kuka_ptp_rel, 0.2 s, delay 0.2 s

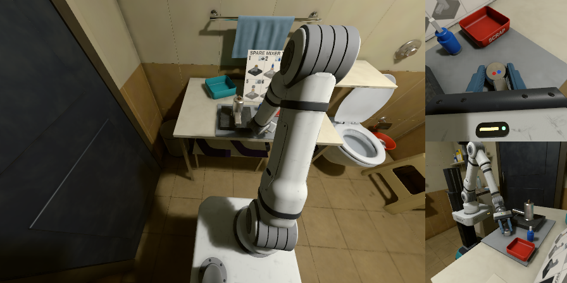R joints 3 29 132 -134 40 -16, 586 -131 37, 65 -50 -57, -62 -78 -1, 41. Torso joints 379. Base. Camera -2 155 622, 59 4 -80, 7 -100 0

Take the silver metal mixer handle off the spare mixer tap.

PTP_REL {A1 -0.03, A2 -0.09, A3 -0.03, A4 0.13, A5 -0.08, A6 -0.14}
GRIP(1.4)
